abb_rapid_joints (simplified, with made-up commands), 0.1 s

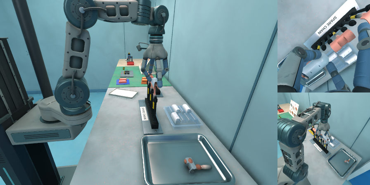R joints 39 -56 8 89 -1 84 19, 531 6 246, 0 0 -100, 100 -1 0, 24, tips 0 -21 158, 107 0 151, 0 22 158, -108 0 150. Torso joints 536. Base. Camera 381 -592 435, 11 91 -40, 99 -12 0
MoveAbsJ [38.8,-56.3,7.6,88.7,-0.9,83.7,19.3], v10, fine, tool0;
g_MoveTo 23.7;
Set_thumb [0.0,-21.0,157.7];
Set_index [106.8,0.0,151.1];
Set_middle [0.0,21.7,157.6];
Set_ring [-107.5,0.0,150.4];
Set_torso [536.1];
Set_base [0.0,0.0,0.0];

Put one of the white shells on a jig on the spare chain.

MoveAbsJ [39.0,-56.6,7.7,89.7,-0.8,82.5,19.2], v40, fine, tool0;
g_MoveTo 8.8;
Set_thumb [0.0,-16.1,155.8];
Set_index [106.7,0.0,151.1];
Set_middle [0.0,13.6,154.2];
Set_ring [-107.2,0.0,150.6];
